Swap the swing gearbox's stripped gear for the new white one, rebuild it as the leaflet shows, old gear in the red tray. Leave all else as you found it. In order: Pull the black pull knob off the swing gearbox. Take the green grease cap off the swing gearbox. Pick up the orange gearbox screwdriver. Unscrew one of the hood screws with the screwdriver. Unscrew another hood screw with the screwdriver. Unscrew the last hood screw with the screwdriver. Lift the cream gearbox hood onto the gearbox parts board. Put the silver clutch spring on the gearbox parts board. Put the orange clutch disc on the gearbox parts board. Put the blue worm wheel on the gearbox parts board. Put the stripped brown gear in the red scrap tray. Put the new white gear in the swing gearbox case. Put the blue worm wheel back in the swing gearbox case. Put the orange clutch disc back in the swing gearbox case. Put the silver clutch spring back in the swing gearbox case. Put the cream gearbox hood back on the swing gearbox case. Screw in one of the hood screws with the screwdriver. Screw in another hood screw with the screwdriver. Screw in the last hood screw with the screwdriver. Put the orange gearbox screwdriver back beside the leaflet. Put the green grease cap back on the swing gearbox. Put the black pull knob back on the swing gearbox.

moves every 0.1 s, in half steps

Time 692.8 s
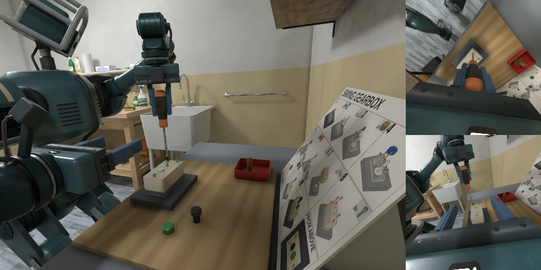C515 R459531340538500593593500462076e365519288 L470528390500600502600500500029e463480463

L504508498500616500500e512524499
L504508498500616500500e510522499
L504508498500616500500e510524499
L502508498500614500500e510524499
L502508498500616500500e510524499
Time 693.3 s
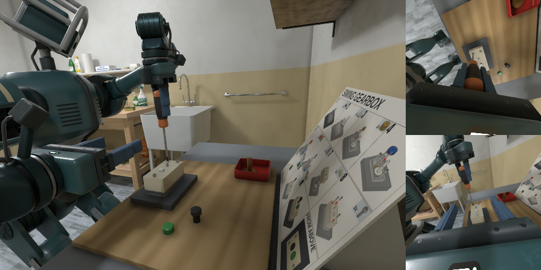C515 R459531340537500593593500463076e365519288 L471528389502600501548500412029e465486462

L502508496500618500500e510524499
L500508496500616500500e508522499
L500508498500616500500e508522499
L498508498500618500500e508522499
L498508498502610500500e506518499
